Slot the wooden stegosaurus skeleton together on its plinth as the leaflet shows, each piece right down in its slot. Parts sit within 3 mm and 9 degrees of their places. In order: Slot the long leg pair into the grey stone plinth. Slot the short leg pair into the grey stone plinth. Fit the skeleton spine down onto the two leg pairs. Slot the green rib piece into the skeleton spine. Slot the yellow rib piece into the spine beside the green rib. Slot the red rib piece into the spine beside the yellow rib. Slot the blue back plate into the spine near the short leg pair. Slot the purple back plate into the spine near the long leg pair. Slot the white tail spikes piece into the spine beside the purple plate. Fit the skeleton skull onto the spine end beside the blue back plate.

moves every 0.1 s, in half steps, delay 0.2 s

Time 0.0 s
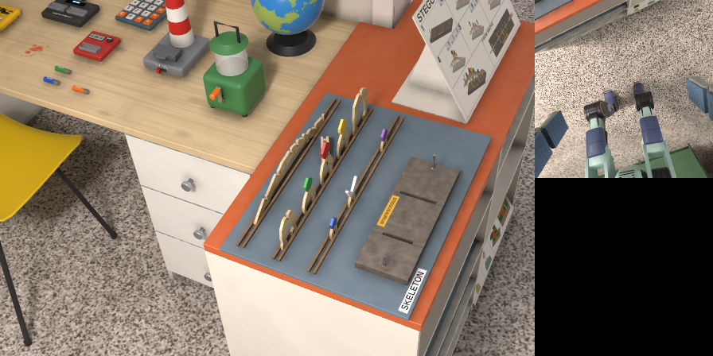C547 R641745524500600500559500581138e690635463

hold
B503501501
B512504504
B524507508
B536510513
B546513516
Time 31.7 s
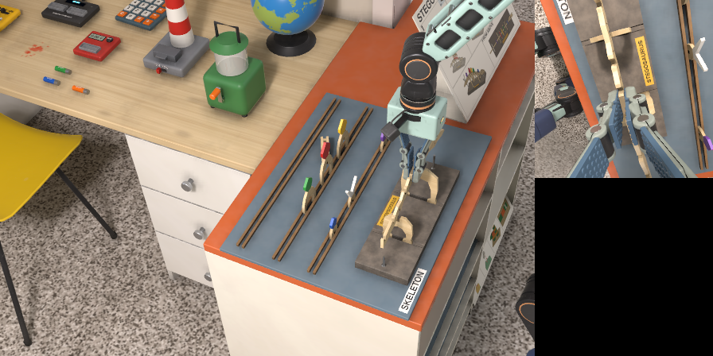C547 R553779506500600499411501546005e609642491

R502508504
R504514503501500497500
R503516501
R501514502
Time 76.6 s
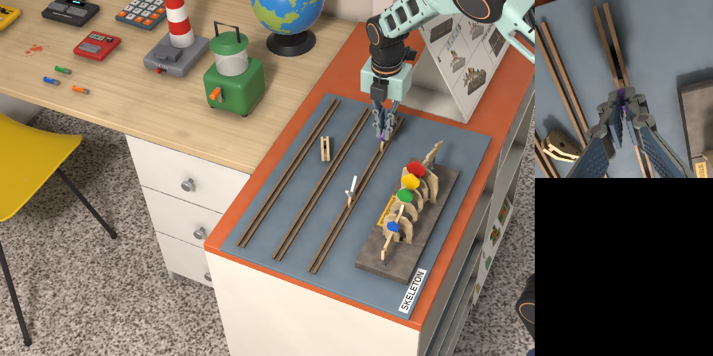C547 R545801560500600500589500453005e577672503

R500482500
R501464497500496500500
R506458486500484500500
R511460477499472498500
R512466474499466498500
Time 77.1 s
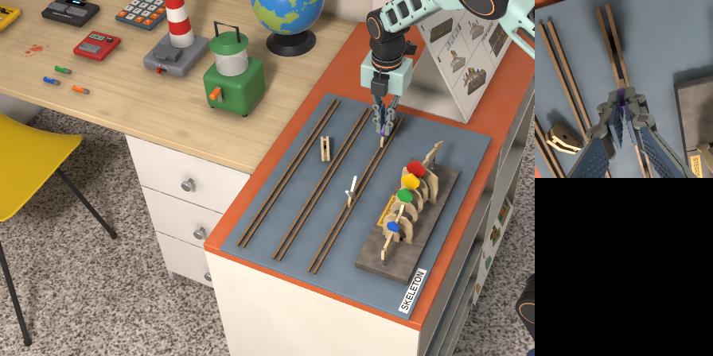C547 R546795559499600500591501458005e580668501

R514474473499466498500
R513478472500464500500
R513476472498464501500
R515476471497464499500
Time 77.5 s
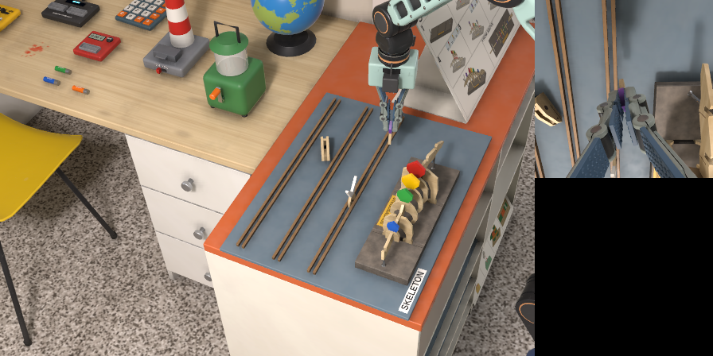C547 R549788553500600501599501484005e585660498

R516476472499464498500
R513476472499464498500
R513476472499464498500
R516478472499466498500
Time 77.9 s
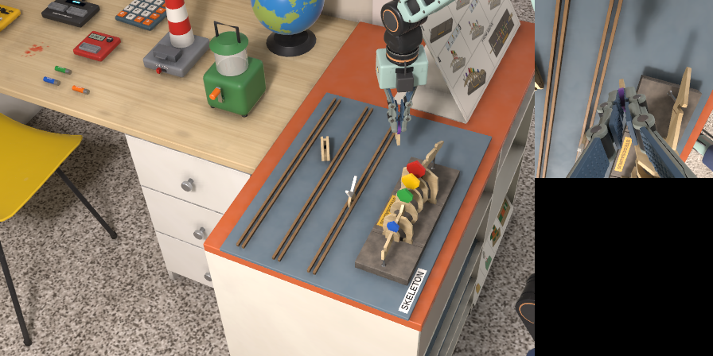C547 R552783546500600500599500512005e591654495

R513476472498466501500
R513476472498464501500
R515476471499464498500
R515478471499464498500
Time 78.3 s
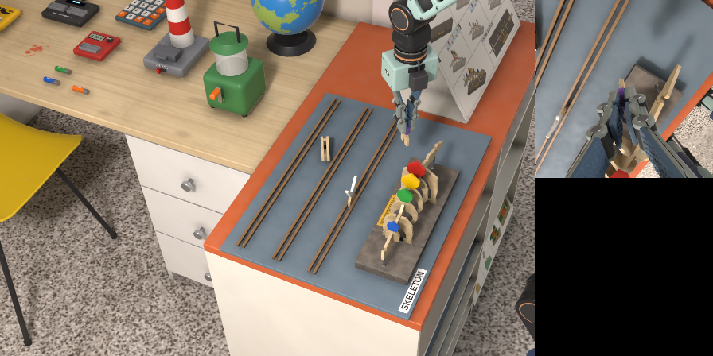C547 R555778540499600500592501538005e597648491

R513476472499464498500
R513476472499464498500
R513478472499466498500
R513484472498466501500
